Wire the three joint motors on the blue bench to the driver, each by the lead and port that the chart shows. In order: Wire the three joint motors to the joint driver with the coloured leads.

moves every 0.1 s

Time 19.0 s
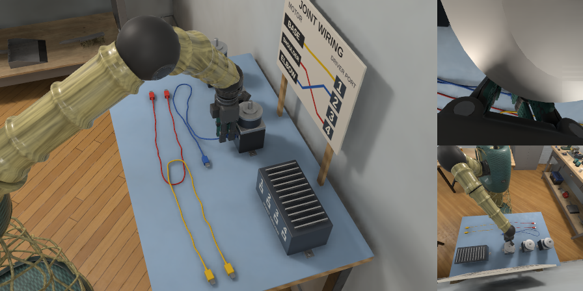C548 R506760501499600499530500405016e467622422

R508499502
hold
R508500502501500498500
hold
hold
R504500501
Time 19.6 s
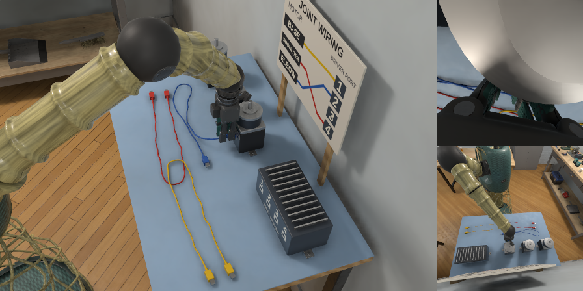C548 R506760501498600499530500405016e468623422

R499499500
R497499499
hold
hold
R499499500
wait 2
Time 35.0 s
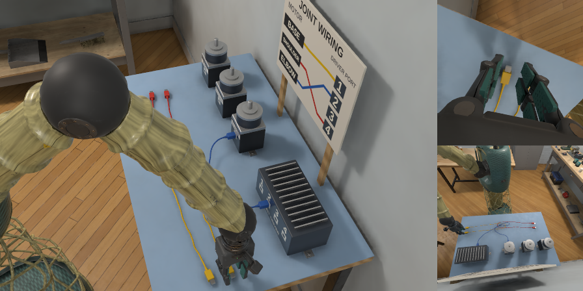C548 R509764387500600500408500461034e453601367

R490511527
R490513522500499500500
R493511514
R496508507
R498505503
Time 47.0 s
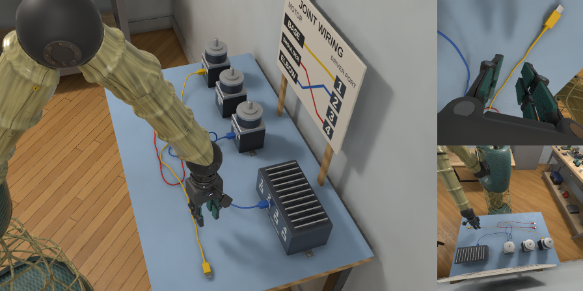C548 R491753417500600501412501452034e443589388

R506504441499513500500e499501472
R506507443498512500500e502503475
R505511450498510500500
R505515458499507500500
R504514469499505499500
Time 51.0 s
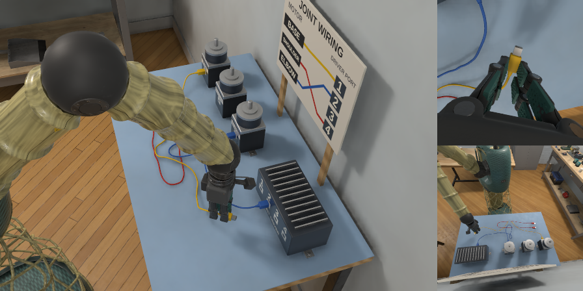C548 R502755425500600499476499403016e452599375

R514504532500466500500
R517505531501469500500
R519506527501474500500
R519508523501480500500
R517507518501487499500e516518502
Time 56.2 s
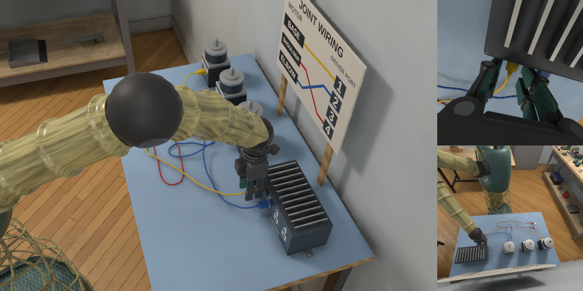C548 R524760447501600500530500405034e470619379

R495492503
R489485507
R482481517500499500500
R477481529500497501500e492488512
R473487542500493501500e495492523
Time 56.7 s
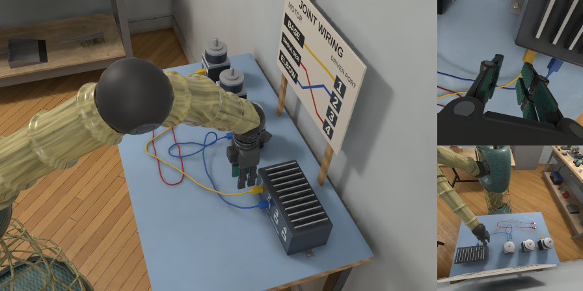C548 R517753455500600500532500405034e466614382

R470495550500489500500e497496532
R469499554500486500500e499500536
R469500555500483500500e500503536
R469500555501481500500e500505536
R469501555501480501500e500507535
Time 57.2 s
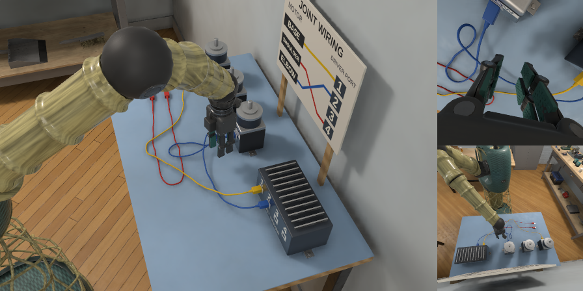C548 R502752481501600499555499416034e466613402

R469500555500478501500e500509535
R469500555500477500500e500510535
R469501554501477500500e499511535
R469501554501477500500e498513536
R470501555501477500500e497514536
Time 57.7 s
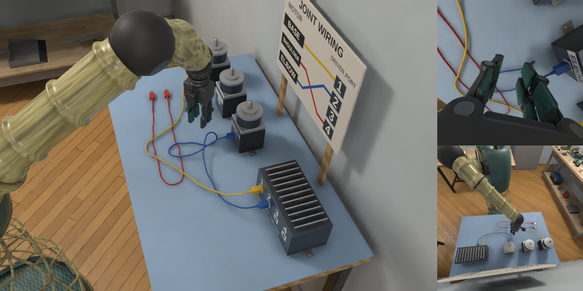C548 R484752514500600499587499450034e465619423

R469501555501477500500e496515537
R469501554501477500500e495517538
R469501554501478500500e493518538
R469501554501479500500e491519539
R470503554501480500500e489520540
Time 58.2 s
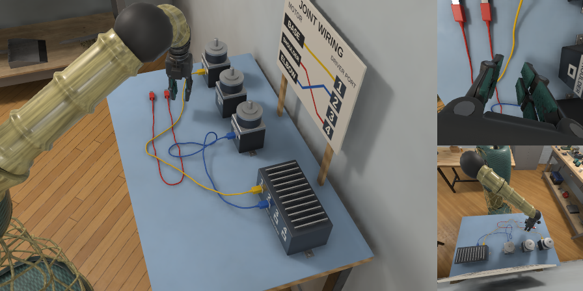C548 R469753542500600499599500487034e461629445

R472506551501482500500e488521539
R473510547501485500500e488523538
R477513539500488500500e489523533
R481515532501491500500
R487515522501494500500
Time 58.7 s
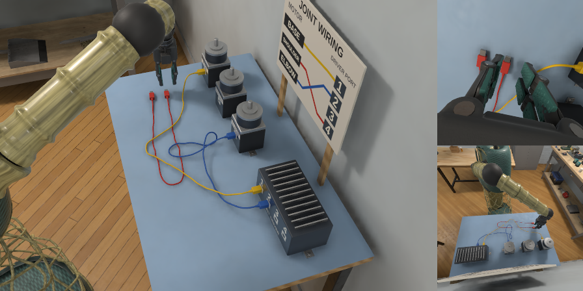C548 R454759569500600499598500518034e455641465

R492513514501497500500
R497509506
R499505501
R500501500
hold
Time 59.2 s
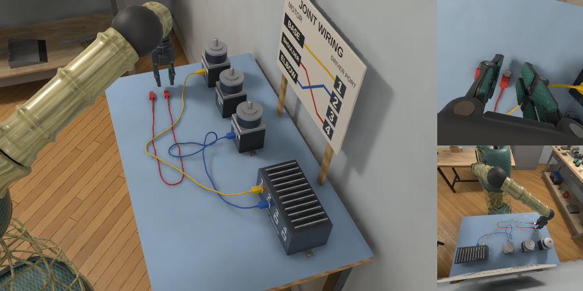C548 R451763573500600500598500521034e454645469

hold
R503504485500501500500
R505509471500502500500
R506512470e512495483
R505513476e511500487
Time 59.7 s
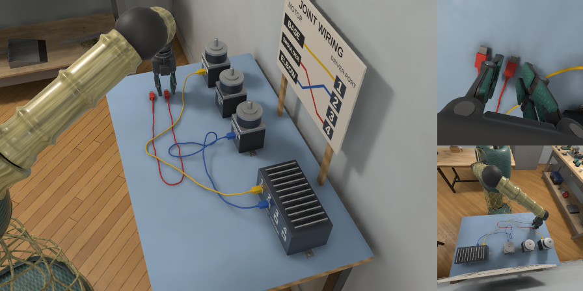C548 R453767562500600500598500519034e457642463

R503512485e506501493
R501509492e503502498
R500506497e501503501
R500504499e500502502
Re500501501
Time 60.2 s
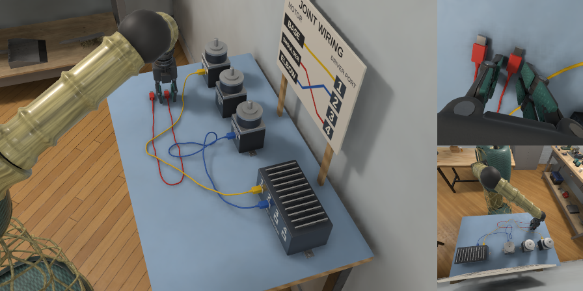C548 R454771559500600500598500519034e459643462

hold
R499500500500500500466
hold
hold
hold
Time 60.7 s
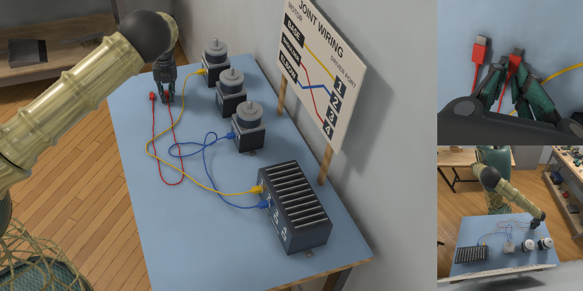C548 R454771559500600500598500519016e459643462

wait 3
R500500500
hold
hold
R502494499500501500500
R504486497500503500500
R507478495500506500500
R509475492500511500500e500483487
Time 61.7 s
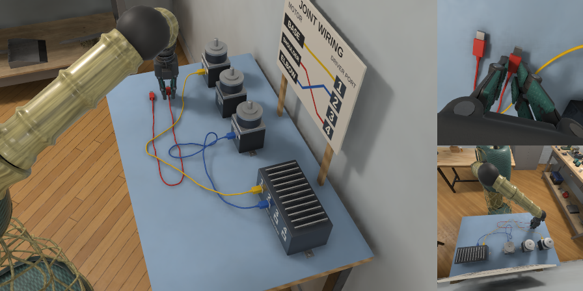C548 R456764557500600500599500512016e459639459

R510476490500518500500e499482487
R512480488499524500500e496480488
R514484484499529500500e495480489
R515488482500531500500e495480489
R516492480500532500500e494482490
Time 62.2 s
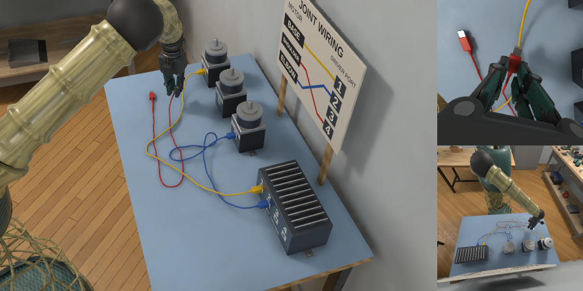C548 R464755549500600501592500461016e457628452

R516496480500532500500e494485492
R518500481499532500500e495487494
R520502482499532500500e495489496
R521504484500531500500e496493498
R522505486500528500500e497496499
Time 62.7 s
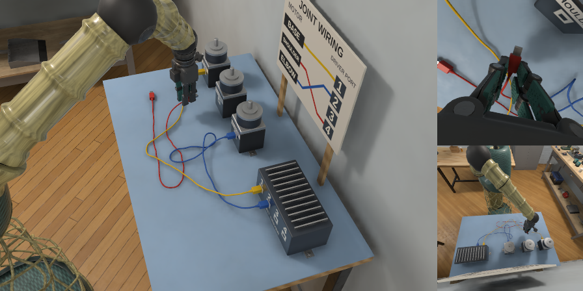C548 R474756539500600500553500415016e454622449

R523506490500523500500e499500501
R522507494500518499500e502504502
R519507497500512499500e503506502
R515505499500506500500
R510502501500502500500
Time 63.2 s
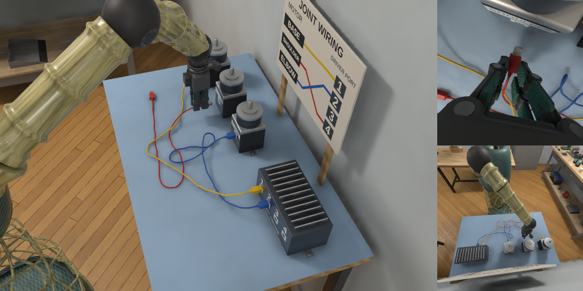C548 R485760536500600500531500405016e456624449

R506500501
hold
hold
hold
R500500501
R501500502
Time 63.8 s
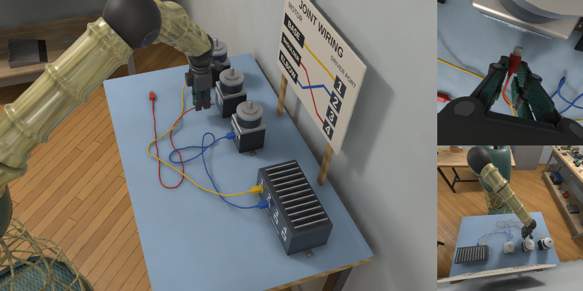C548 R486760537500600500531500405016e456625449

R503500503
R504501504
R504501504
R503501504
R503501504
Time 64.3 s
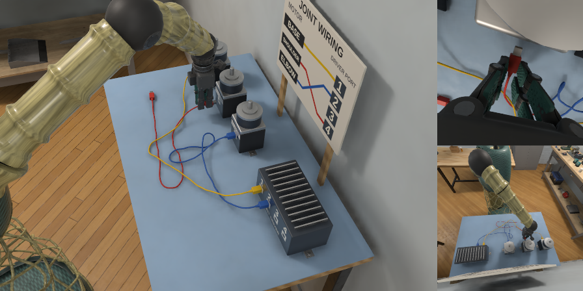C548 R488760539500600500531500405016e457627450

R503501504
R504500504
R504500504
R504500503
R505500502
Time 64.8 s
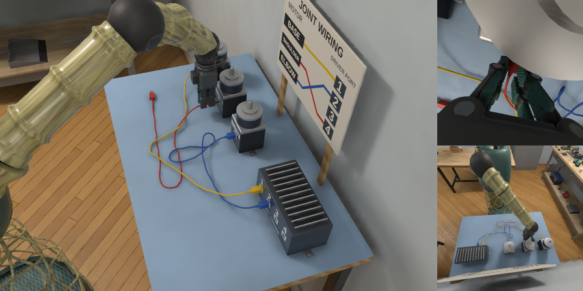C548 R490761541500600500531500405016e457629452

R506499502
R505499502
R506499502
R506499502
R507500502
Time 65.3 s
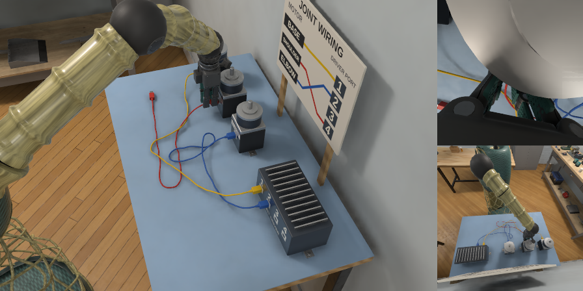C548 R492761541499600500531500405016e458631452

R509500503
R509500503
R508500503
hold
hold
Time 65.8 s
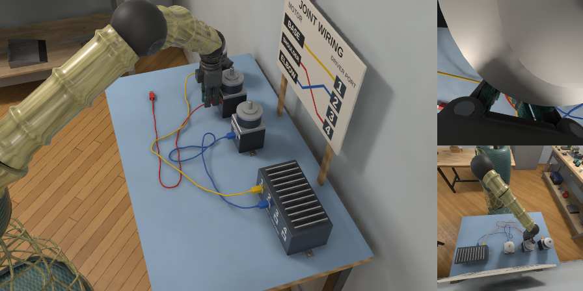C548 R493760542499600499530500405016e459632452

R503500501501500498500
R499500499
R498500499
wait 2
R499499500500500500500
hold
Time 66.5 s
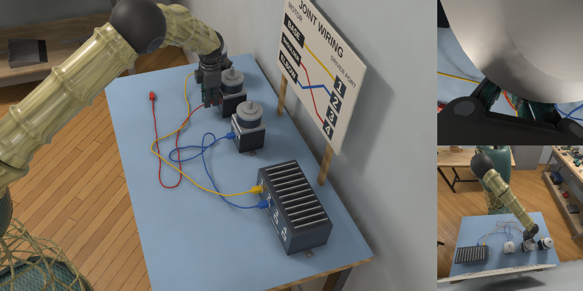C548 R493761542500600500531500405016e458630452

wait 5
R499499500
R499499500500500500517
hold
hold
R500500500
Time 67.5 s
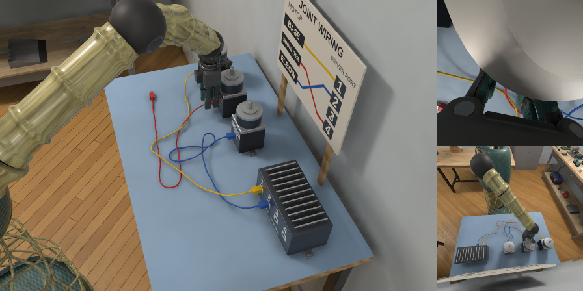C548 R493760542500600500530500405033e458630452

R499499500
R494492501
R486485504
R477481508499498500500
R470482512499495500500
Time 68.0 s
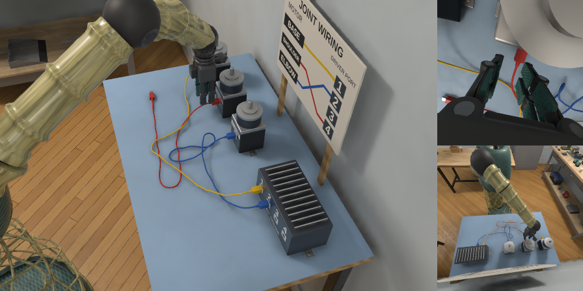C548 R487755543500600500532500405034e454626453

R466489517500489500500
R465495519500482500500e493499507
R465500519500475501500
R467501519500469501500
R467501518500466500500
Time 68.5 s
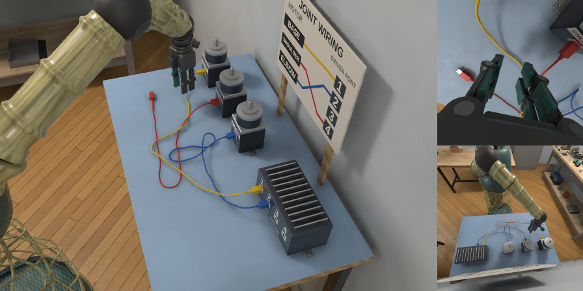C548 R469752554500600500566500425034e450625457

R467502518500465500500
R467503518500464500500e503512508
R469505518500464500500e504515509
R469508518500465500500e502516511
R468510517500467500500
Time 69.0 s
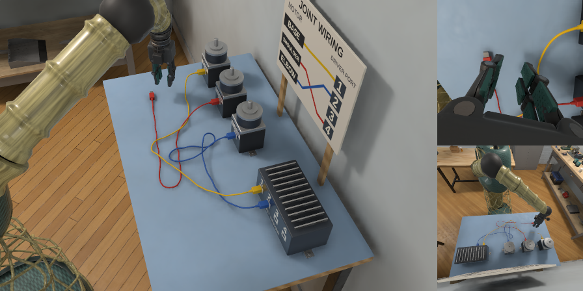C548 R451755564500600500599499483034e451632463

R470512516500472500500
R473514514500478500500
R480514510501485501500
R487512506501491501500
R494508503500496500500
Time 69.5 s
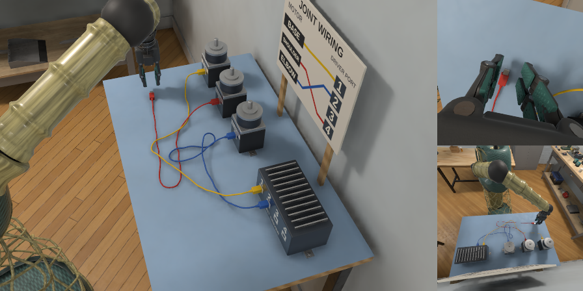C548 R439762571500600500598500521034e449639470

R498504501
R500502500
hold
hold
hold
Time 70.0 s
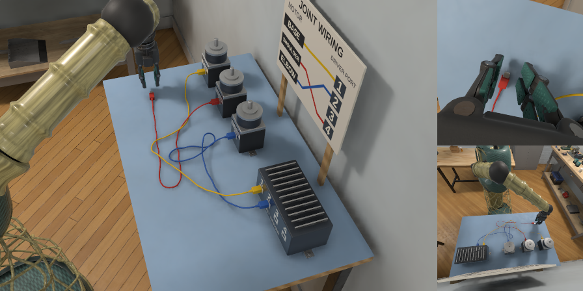C548 R438763571500600500598500522034e449640471

R502504485500504500500e507496490
R505509470500507500500
R506512468
R504512475
R501511485500501500500
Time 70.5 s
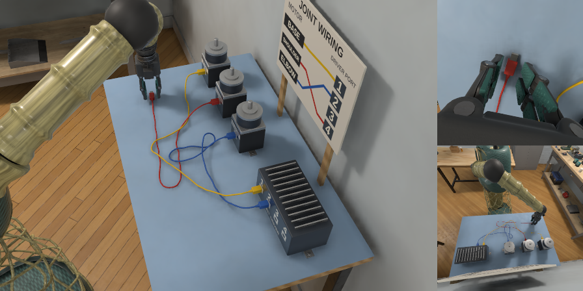C548 R440768559500600500599500516034e452636465

R501509492
R501506496
R500504499
hold
hold
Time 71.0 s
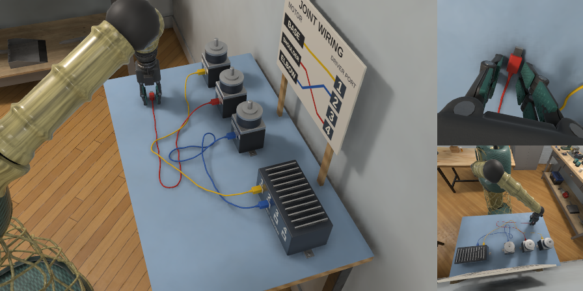C548 R440771556500600500599500515034e453637465

R500499500500500500466
hold
hold
hold
hold
hold
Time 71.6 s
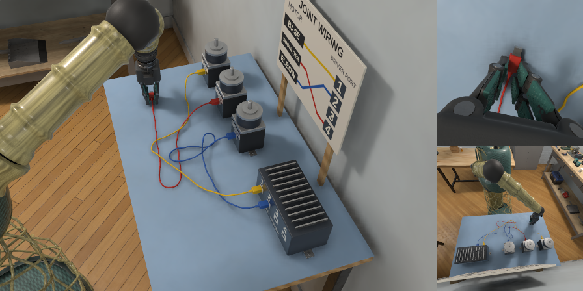C548 R440771556500600500599500515016e453637465

R502492497
R504482493500501500500
R508472484500503500500e506481478
R513467474500505500500e509476468
R519472464500508501500e510475462
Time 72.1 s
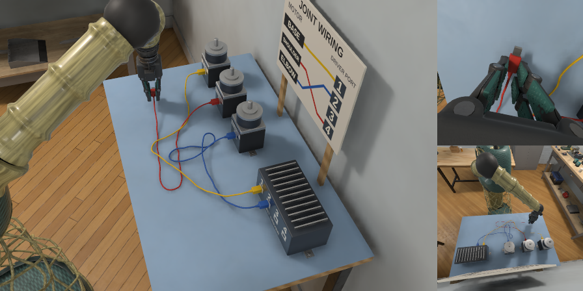C548 R444760550501600501599499511016e455628455

R524480456499510501500e511477459
R527489450499511500500e511480458
R528496447499513500500e511483458
R527499446499514500500e510485459
R528499446499514500500
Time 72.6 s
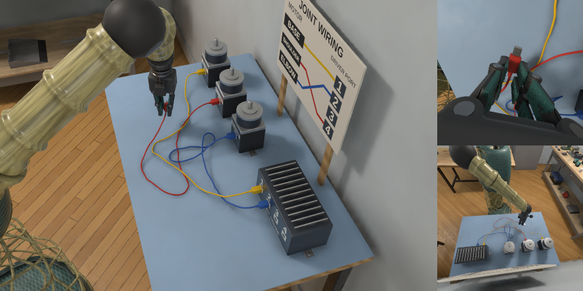C548 R458755522500600501599500488016e460617432

R528500446499514500500
R527500446499515500500e505489458
R528500446499516500500e505491458
R528500446499516500500e503491458
R528499447499516500500e502491460
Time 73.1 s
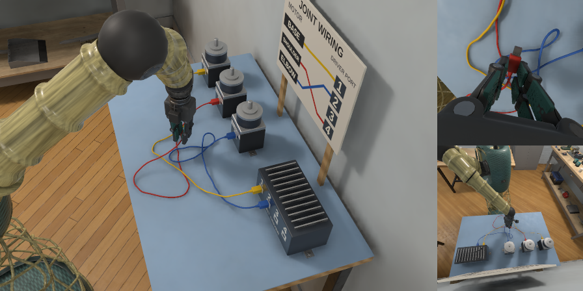C548 R472755495500600501593500462016e463612408

R528499446499517500500e500492460
R528499446499517500500e499494460
R528500446499516500500e499496460
R528500446499516499500e498496461
R528500446499516499500
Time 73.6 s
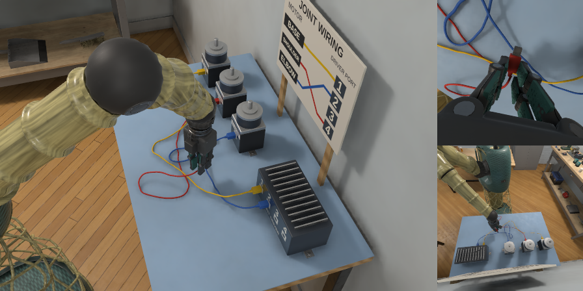C548 R489755462500600501574501433016e463609384

R528500447499516500500
R528499447499515500500e495501462
R529499446499514499500e495502462
R529500446499514499500e494502464
R529500447499514500500e494503467
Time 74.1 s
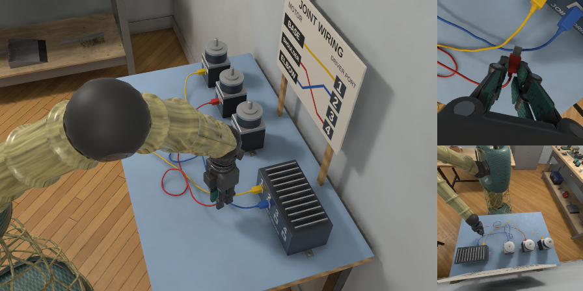C548 R504755432500600501552501415016e460610361

R529500448499513500500e494505469
R529501452499511500500e496507473
R530504457499509499500e500510478
R531506467499507499500e504512485
R530508476499506499500e508513493
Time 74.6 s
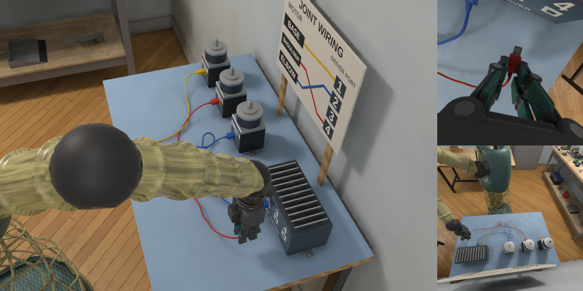C548 R520757407500600501534501406016e459615346

R525508486499504499500e509512498
R518506494499502499500e508510501
R511502499e505506503
R505500501e502502503
R502498501
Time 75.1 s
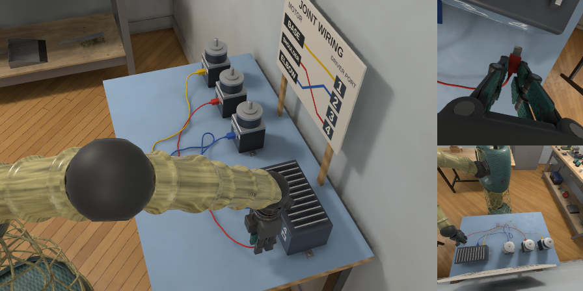C548 R529760403500600500530500405016e462620345

hold
hold
hold
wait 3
R500499501
R501500503
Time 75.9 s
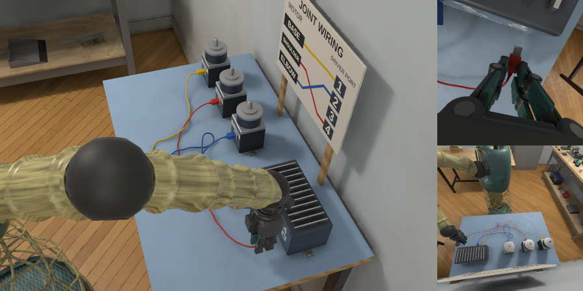C548 R529759403500600500530500405016e462620346

R503500504
R504500504
R503500504
R503501504
R503500504
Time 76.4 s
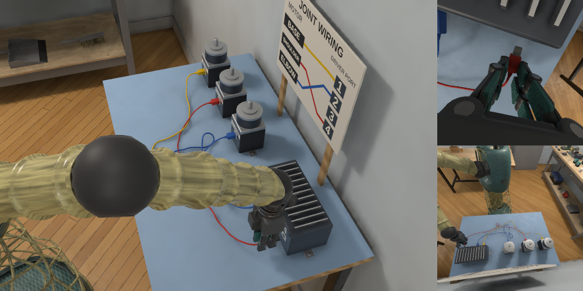C548 R531760405500600500530500405016e463621348

R504500504
R504500504
R503500504
R504500503
R505499502
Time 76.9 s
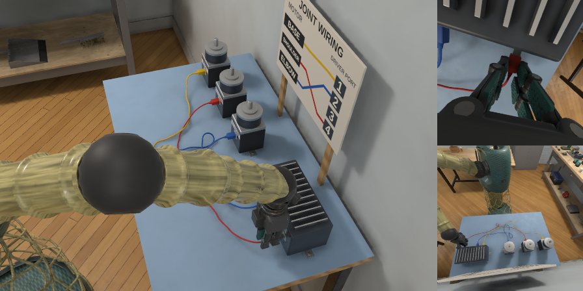C548 R533760407500600500531500405016e465622349

R505499502
R505499502
R505499502
R506499503
R507499503
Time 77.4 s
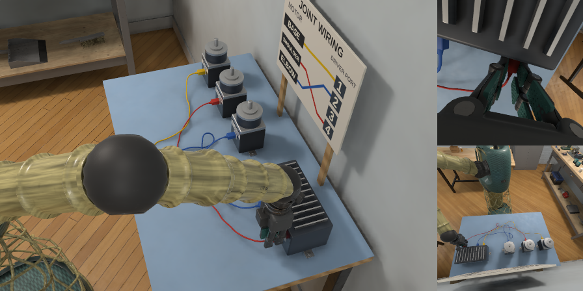C548 R536760408499600500531500405016e466624350

R508499503
R509499503
R508499503e503504499
Re502504499
hold
